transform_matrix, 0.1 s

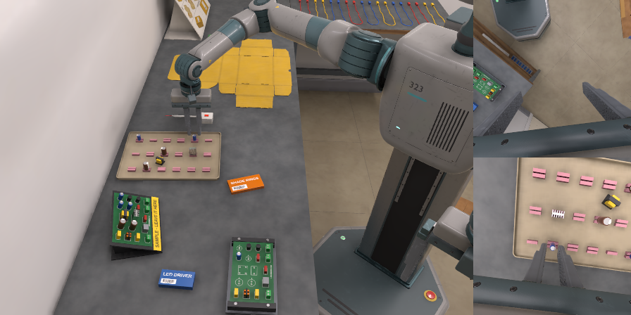R 314 -684 54, 0 0 -100, 68 -73 0, 24. L 559 225 362, 0 0 -100, 0 100 0, 128. Base. Camera 1044 204 992, -53 -50 -68, -69 73 1
right matrix: 0.730 0.684 -0.002 0.314 0.684 -0.730 -0.001 -0.684 -0.002 -0.001 -1.000 0.054; gripper: 0.024
left matrix: -1.000 0.000 -0.003 0.559 0.000 1.000 0.001 0.225 0.003 0.001 -1.000 0.362; gripper: 0.128
base: 0.000 0.000 0.000

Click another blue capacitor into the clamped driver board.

right matrix: 0.729 0.685 0.000 0.314 0.685 -0.729 -0.002 -0.684 -0.001 0.001 -1.000 0.041
left matrix: -1.000 0.000 -0.002 0.559 0.000 1.000 0.000 0.225 0.002 0.000 -1.000 0.362
